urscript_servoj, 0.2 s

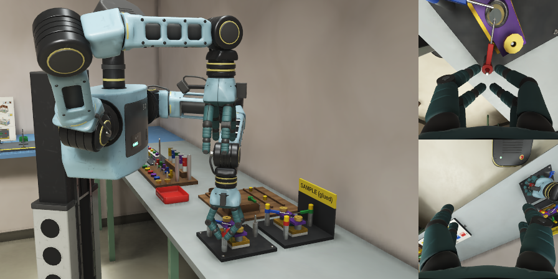R joints -10 132 32 109 -45 91 125, 389 -272 381, 0 0 -100, 0 100 0, 112, tips 19 -66 131, 19 66 131, -19 66 131, -19 -66 131. L joints 90 12 -107 101 -93 69 88, 373 -43 72, -1 -7 -100, 100 -4 -1, 22, tips 19 18 131, 19 -20 131, -19 -11 128, -19 10 129. Torso joints 662. Base. Camera 509 -1156 566, -16 97 -20, 99 16 1
servoj([-0.1678, 2.3081, 0.5513, 1.9028, -0.7878, 1.5813, 2.1819]) # right
rq_move(0) # right
set_thumb([0.019, -0.066, 0.131]) # right
set_index([0.019, 0.066, 0.131]) # right
set_middle([-0.019, 0.066, 0.131]) # right
set_ring([-0.019, -0.066, 0.131]) # right
servoj([1.5695, 0.2021, -1.8687, 1.7624, -1.6230, 1.2053, 1.5290]) # left
rq_move(205) # left
set_thumb([0.019, 0.018, 0.131]) # left
set_index([0.019, -0.020, 0.131]) # left
set_middle([-0.019, -0.011, 0.128]) # left
set_ring([-0.019, 0.010, 0.129]) # left
set_torso([0.662])
set_base([0.000, 0.000, 0.0000])

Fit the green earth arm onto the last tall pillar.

rq_move(195) # left
set_thumb([0.019, 0.022, 0.131]) # left
set_index([0.019, -0.021, 0.131]) # left
set_middle([-0.019, -0.020, 0.130]) # left
set_ring([-0.019, 0.020, 0.131]) # left
set_base([0.000, 0.000, 0.0001])
